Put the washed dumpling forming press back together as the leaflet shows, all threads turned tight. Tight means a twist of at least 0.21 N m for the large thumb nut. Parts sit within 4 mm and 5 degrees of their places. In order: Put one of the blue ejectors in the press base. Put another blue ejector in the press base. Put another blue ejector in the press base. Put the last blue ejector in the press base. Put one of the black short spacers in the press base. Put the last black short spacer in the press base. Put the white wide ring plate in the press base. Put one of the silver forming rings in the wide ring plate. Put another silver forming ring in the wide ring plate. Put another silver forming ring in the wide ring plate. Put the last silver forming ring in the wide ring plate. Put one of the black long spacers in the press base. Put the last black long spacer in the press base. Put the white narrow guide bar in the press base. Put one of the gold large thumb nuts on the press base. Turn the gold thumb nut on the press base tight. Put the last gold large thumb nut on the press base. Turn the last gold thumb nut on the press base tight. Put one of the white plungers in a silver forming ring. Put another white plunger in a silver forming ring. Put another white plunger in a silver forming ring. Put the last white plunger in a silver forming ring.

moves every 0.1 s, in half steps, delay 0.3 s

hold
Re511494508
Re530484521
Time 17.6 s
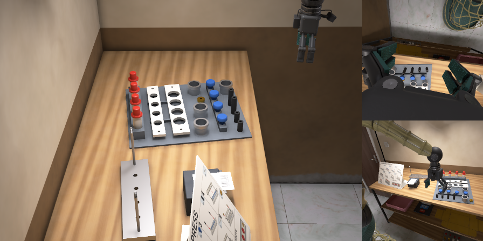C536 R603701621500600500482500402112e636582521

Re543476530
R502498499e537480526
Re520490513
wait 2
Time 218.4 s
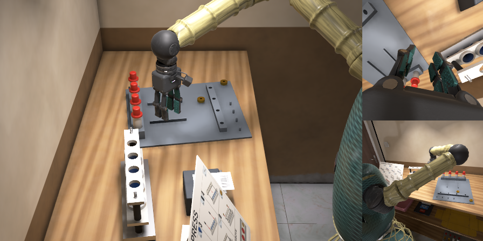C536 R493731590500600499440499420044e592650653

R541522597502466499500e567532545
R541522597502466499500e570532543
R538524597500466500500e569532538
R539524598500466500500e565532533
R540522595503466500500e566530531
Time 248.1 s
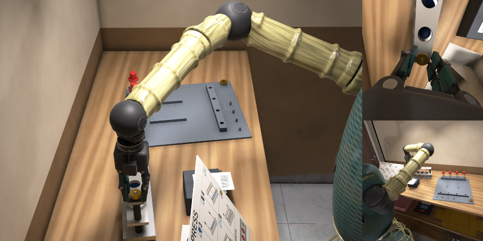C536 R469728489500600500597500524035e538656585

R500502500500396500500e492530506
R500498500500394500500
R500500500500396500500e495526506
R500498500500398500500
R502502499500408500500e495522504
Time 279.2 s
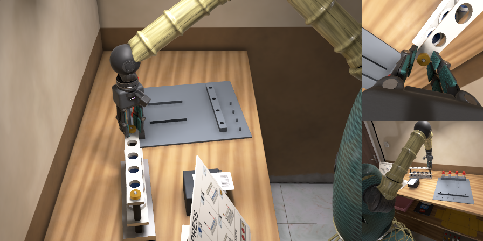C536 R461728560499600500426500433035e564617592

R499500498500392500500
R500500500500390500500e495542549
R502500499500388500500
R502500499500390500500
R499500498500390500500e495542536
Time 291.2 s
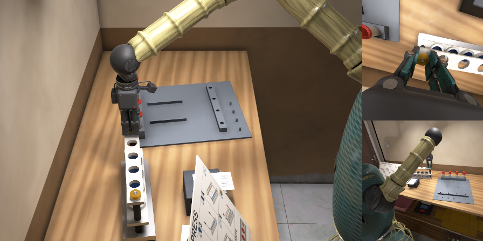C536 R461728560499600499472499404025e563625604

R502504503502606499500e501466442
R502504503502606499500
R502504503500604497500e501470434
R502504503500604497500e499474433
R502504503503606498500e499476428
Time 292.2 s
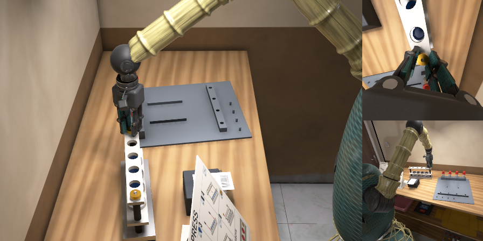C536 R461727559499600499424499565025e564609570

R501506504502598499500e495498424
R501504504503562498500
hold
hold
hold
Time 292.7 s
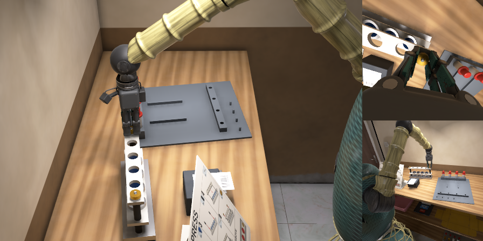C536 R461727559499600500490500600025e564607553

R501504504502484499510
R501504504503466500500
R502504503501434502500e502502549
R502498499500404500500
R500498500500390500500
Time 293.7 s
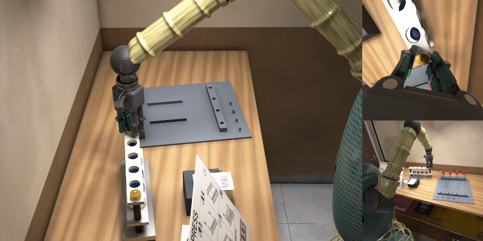C536 R461728560499600501404499526035e564610575

R500500500500390500500e497532570
R499500498498390501500
R500500500500390500500
R502500499500390500500e496538558
R500498497500390500500
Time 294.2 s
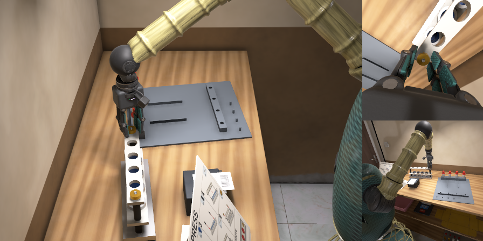C536 R461728560499600500422499437035e564618594

R500500500500390500500e496542551
R500500500500388500500
R500500500500390500500e495542544
R500500497500390500500
R502500499500390500500e495540536
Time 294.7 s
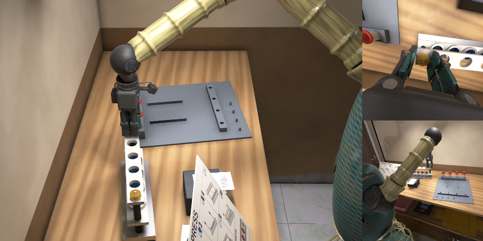C536 R461728560499600500516501401035e563629608

R500500497500394500500
R500500500500394500500e495540529
R500500500500396500500
R500500500500396500500e495536524
R502500499500396500500
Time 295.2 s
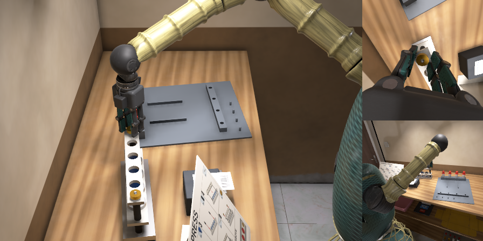C536 R461728560499600501593501463035e561639617

R500500497500396500500e496532518
R499500498500396500500
R500500500500394500500e496534518
R500500500500394500500
R500500500500394500500e496530515
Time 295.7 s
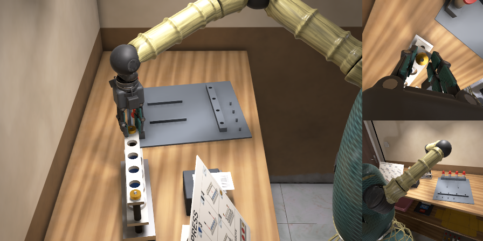C536 R461728560499600500582500557035e560648622

R502500499500394500500
R502500499500396500500e497528512
R500500500500416500500
R499500498500456500500
hold
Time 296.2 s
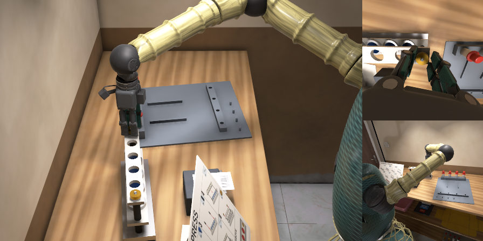C536 R461728560500600500496500600035e559656626

hold
hold
R501500502500506500465
R500500500500516500500
R500498500500550500500e503492498
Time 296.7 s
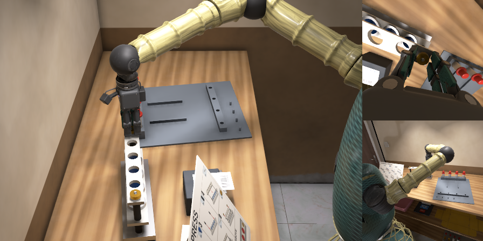C536 R461728560500600500478500597035e559657627

R501498502500584500500
R501498502500602500500e504476492
R501498502500604500500
R501500502500606500500e505470486
R501500502500606500500
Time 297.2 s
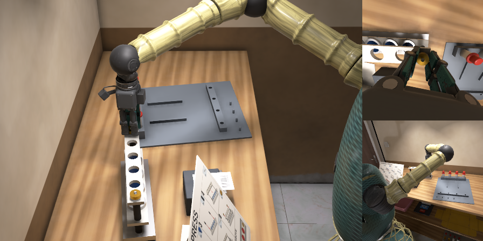C536 R461728560499600500532500595025e560654625

R501500502502604499500e504472485
R501500502502606499500
R501500502502606499500e503468480
R501500502502604499500
R501500502500604497500e505466476
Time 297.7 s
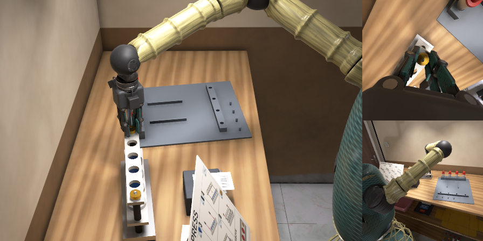C536 R461728560499600500599501516025e561645621

R501500502500604497500
R501500502502604499500e504464472
R501500502502606499500
R501500502502604499500e503464468
R501500502502606499500
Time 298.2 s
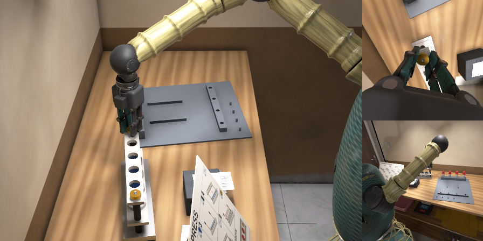C536 R461728560499600500568500426025e562636615

R501500502502606499500e504462462
R501500502502604499500
R501500502502604499500
R501500502502604499500e504462452
R501502502502606499500
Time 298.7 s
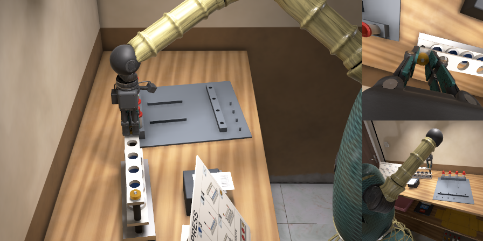C536 R461728560499600500485500401025e563626605

R502502503502606499500
R502502503502604499500e504468442
R502502503502604499500
R502502503502604499500
R502502503502604499500e499474433
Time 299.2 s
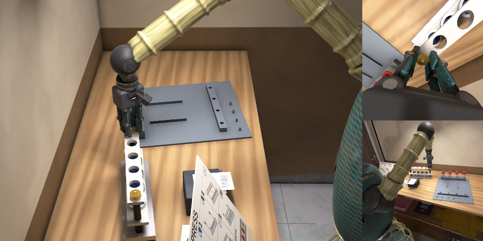C536 R461728560499600500409499458025e564617591

R502502503502604499500
R502502503500604497500e497480427
R502502503502606496500
R502502503503604498500e496488422
R502504503503604498500
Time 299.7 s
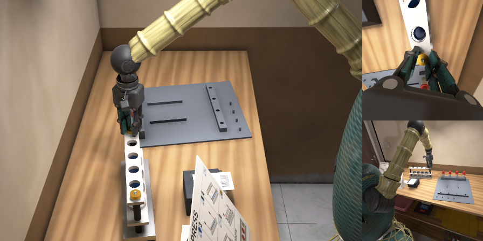C536 R461728559499600499420500560025e564610574

R501504504502598499500
R501502504502560499500
R501502504504520499500
hold
hold
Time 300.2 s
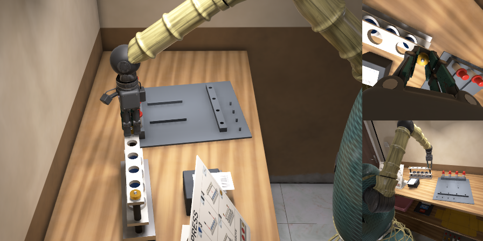C536 R461727559499600499483501599025e564607556

R501502504502496499510
R501502504502484499500e499500516
R501502502500448500500
R502500499500410500500
R502500499501392502500e501510574
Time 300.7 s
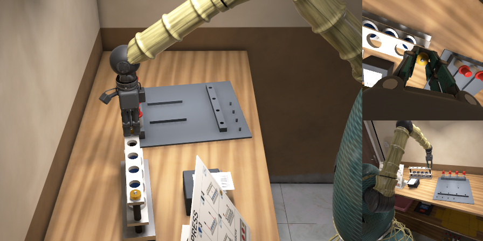C536 R461728560500600500479500598035e564608557

R500498500500390500500
R500498500500390500500e500520580
R499500498500390500500
R499500498500390500500
R500498500500400500500e499526566
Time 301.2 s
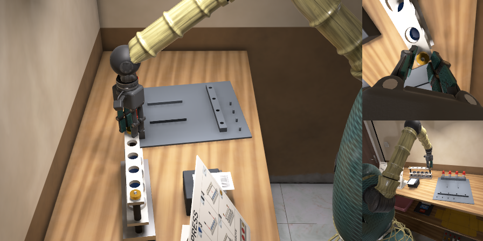C536 R461728560499600501404499529035e564610576

R502498499500438500500
R500500500497480500500
hold
R500500497500500500500
R500500500500500500465
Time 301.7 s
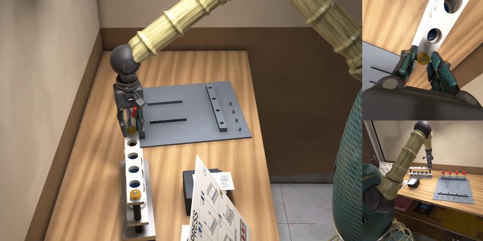C536 R461728560499600500404499472035e564616589

R500498500500506500500
R500500500500514500500
R501500502502542499500
R501500502502572499500e501480454
R501500502502586499500
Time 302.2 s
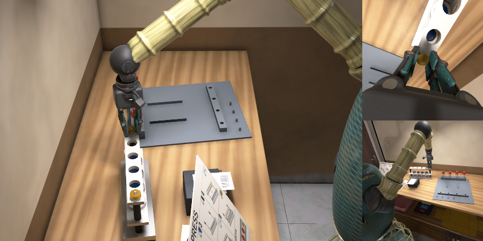C536 R461728560499600500403499476025e564615588

R502500503500590500500
R502500503503590500500e501480439
R502500503503584500500
R502500503502554499500
hold
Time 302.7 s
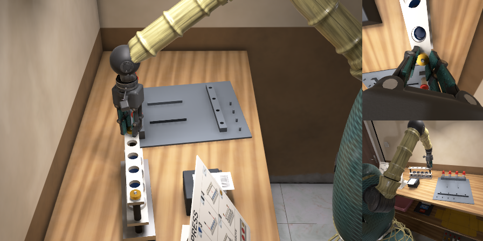C536 R461728559499600500416499555026e564610575

hold
R501500504500504500511
hold
hold
hold
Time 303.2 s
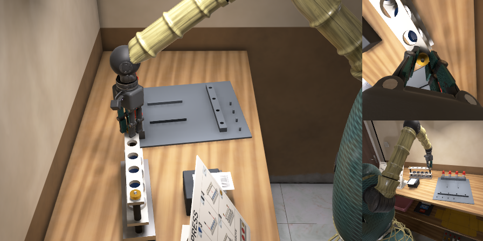C536 R461728559499600500425499567027e564609570

R500496497
R502476499
R501454504502500499503
R502450529500494500500
R499464556500486500500e518494547
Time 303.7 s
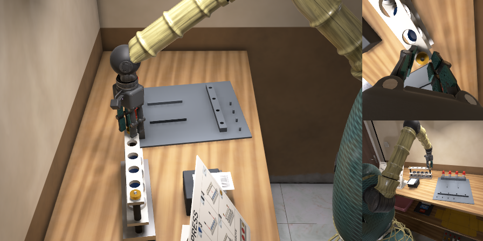C536 R461726560499600500426500567037e565608570

R500488583500482500500e511508564
R501508594499478498500e506516571
R502516596499476498500e504520572
R501514597500476500500e505520569
R502516596500478500500e506524568
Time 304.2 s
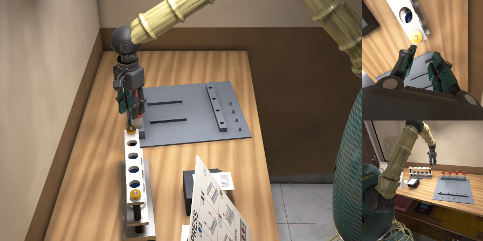C536 R462719576500600500418500557040e569608582

R502518589500480500500e506524561
R501526564500484500500e501524544
R500532540501490502500e496520528
R500528517e494514512
R501518504
